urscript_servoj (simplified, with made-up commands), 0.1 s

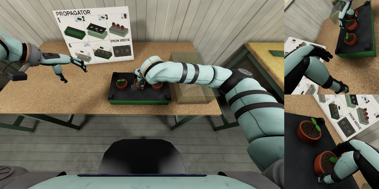R joints 76 36 -63 117 73 -101 97, 466 15 87, 0 1 -100, 90 43 0, 52, tips 12 6 105, 18 71 105, 3 71 105. L joints 28 82 2 125 119 -86 25, 429 280 192, 0 0 -100, -70 71 0, 72, tips 13 3 104, 18 -82 105, 4 -82 105. Torso joints 194. Base. Head 0 50. Camera 165 2 495, 49 0 -87, 0 -100 0
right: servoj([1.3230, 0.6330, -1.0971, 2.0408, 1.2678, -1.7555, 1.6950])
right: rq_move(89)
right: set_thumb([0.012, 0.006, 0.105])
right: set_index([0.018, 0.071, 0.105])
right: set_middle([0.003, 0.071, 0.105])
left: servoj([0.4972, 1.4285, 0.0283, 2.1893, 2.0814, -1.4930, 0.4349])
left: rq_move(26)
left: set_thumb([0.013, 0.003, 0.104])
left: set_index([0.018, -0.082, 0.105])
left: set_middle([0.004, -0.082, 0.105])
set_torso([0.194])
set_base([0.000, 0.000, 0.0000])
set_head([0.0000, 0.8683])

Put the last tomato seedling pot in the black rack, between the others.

right: servoj([1.3043, 0.6282, -1.1057, 2.0349, 1.2383, -1.7408, 1.6861])
right: rq_move(136)
right: set_thumb([0.013, 0.017, 0.105])
right: set_index([0.018, 0.065, 0.105])
right: set_middle([0.003, 0.067, 0.104])
left: rq_move(25)
left: set_middle([0.003, -0.082, 0.105])
